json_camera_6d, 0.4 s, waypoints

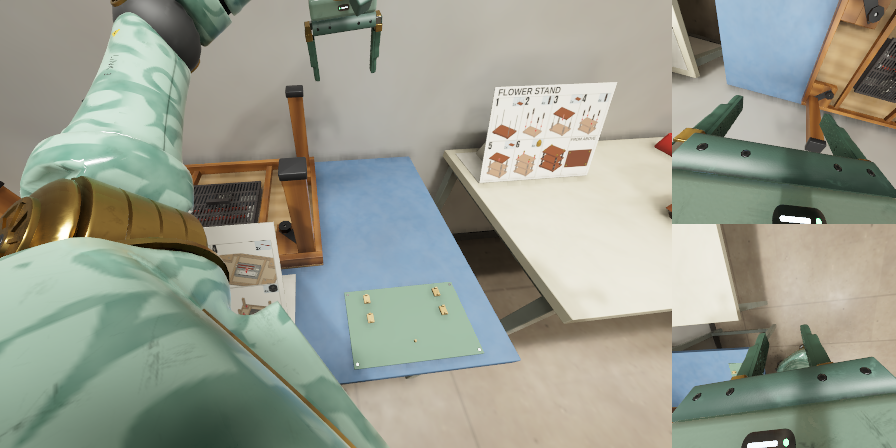R 582 183 95, 18 55 81, 22 78 -58, 45. L 18 -327 472, 8 45 89, -99 14 2, 108. Base. Head 48 50. Camera 547, 0 -64 -77
{"right": {"position": [0.582, 0.183, 0.095], "rotation": [0.958, -0.285, -0.021, 0.220, 0.785, -0.579], "gripper": 0.045}, "left": {"position": [0.018, -0.327, 0.472], "rotation": [0.112, 0.881, -0.460, -0.990, 0.136, 0.021], "gripper": 0.108}, "base": [0.000, 0.000, 0.000], "head": [0.836, 0.871]}

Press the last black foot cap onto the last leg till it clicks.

{"right": {"position": [0.582, 0.183, 0.095], "rotation": [0.958, -0.285, -0.021, 0.221, 0.785, -0.579], "gripper": 0.045}, "left": {"position": [0.064, -0.287, 0.434], "rotation": [0.116, 0.857, -0.503, -0.986, 0.162, 0.049], "gripper": 0.108}, "base": [0.000, 0.000, 0.000], "head": [0.836, 0.871]}
